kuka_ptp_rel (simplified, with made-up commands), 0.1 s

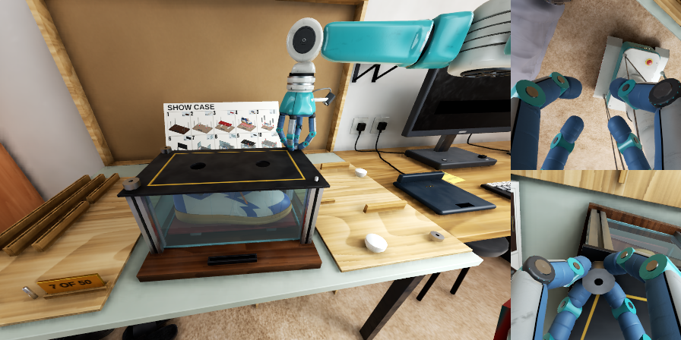R joints 52 66 -48 100 80 -93 -81, 461 -358 195, 0 0 -100, -53 85 0, 17, tips 0 -14 123, 17 0 122, 0 17 123, -14 0 122. L joints 77 87 -66 125 -77 88 23, 365 332 312, 1 0 -100, 84 -54 1, 34, tips 0 24 123, 24 0 123, 0 -24 123, -23 0 123. Torso joints 490. Base. Head -32 29. Camera 154 -49 351, 74 -46 -48, -53 -85 0

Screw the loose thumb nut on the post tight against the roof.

R: PTP_REL {A1 -0.43, A2 -0.34, A3 0.74, A4 -0.18, A5 -0.14, A6 -0.57, A7 11.53}
R: GRIP(2.6)
R: SET_thumb({thumb_x 0.0, thumb_y 1.9, thumb_z -1.4})
R: SET_index({index_x -2.5, index_y 0.0, index_z -2.0})
R: SET_middle({middle_x 0.0, middle_y -2.1, middle_z -2.0})
R: SET_ring({ring_x 2.5, ring_y 0.0, ring_z -2.0})
L: GRIP(34.3)
